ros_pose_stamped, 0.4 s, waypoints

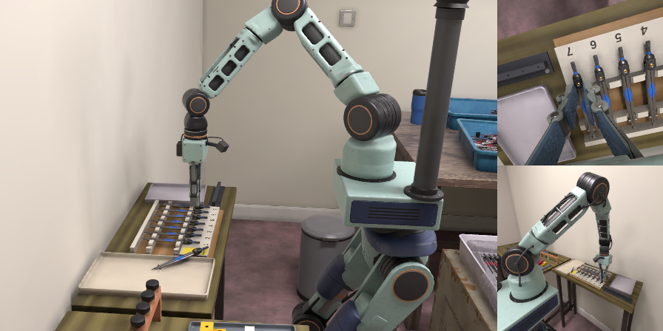R 483 -123 850, 0 0 -100, 2 100 0, 13. Base. Camera 300 1355 1471, 2 -94 -33, -100 -3 4
pose: {position: {x: 0.4833, y: -0.1233, z: 0.8502}, orientation: {x: 0.009, y: 1.000, z: -0.001, w: 0.002}}
gripper: {position: 0.0128}
base: {forward: 0.0000, left: 0.0000, turn_left: 0.000}

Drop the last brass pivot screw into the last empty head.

pose: {position: {x: 0.4833, y: -0.1234, z: 0.8538}, orientation: {x: 0.009, y: 1.000, z: -0.001, w: 0.002}}
gripper: {position: 0.0260}
base: {forward: 0.0002, left: 0.0000, turn_left: 0.000}
